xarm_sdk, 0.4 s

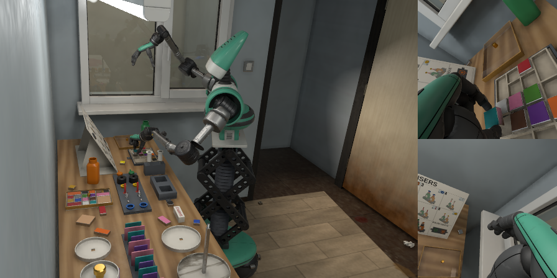R 501 -202 522, 0 0 -100, 100 -1 0, 96, tips 15 -12 123, 21 106 124, 4 106 125, -13 107 122, -28 104 102. L 501 -5 55, 26 -9 -96, -56 80 -23, 13, tips 17 -27 124, 16 -67 125, 7 -45 63, -10 -43 56, -22 -42 51. Base. Camera 170 1983 933, -4 -93 -36, -100 1 9
right.set_servo_cartesian([500.6, -201.9, 522.3, -179.9, 0.1, 89.5])
right.set_gripper_position(850)
right.move_thumb(15.0, -12.1, 123.1)
right.move_index(21.1, 105.7, 124.2)
right.move_middle(4.0, 106.3, 125.3)
right.move_ring(-12.5, 106.7, 121.6)
right.move_little(-28.1, 104.4, 102.2)
left.set_servo_cartesian([501.0, -4.8, 54.7, -166.8, 9.3, -143.1])
left.set_gripper_position(119)
left.move_thumb(16.8, -27.3, 123.9)
left.move_index(15.6, -66.6, 125.4)
left.move_middle(6.6, -45.0, 62.9)
left.move_ring(-10.3, -42.9, 56.2)
left.move_little(-22.1, -42.1, 51.0)
base.move(0.0, 0.0, 0.0)

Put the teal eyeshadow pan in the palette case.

right.set_servo_cartesian([500.6, -201.9, 522.2, -179.9, 0.0, 89.5])
right.move_thumb(14.9, -12.0, 123.1)
left.set_servo_cartesian([501.2, -0.3, 50.4, -166.0, 11.7, -144.5])
left.set_gripper_position(1)
left.move_thumb(16.6, -37.1, 121.3)
left.move_index(17.2, -56.0, 122.1)
left.move_ring(-10.6, -42.3, 55.6)
left.move_little(-21.7, -42.2, 51.0)
base.move(0.0, 0.1, 0.0)
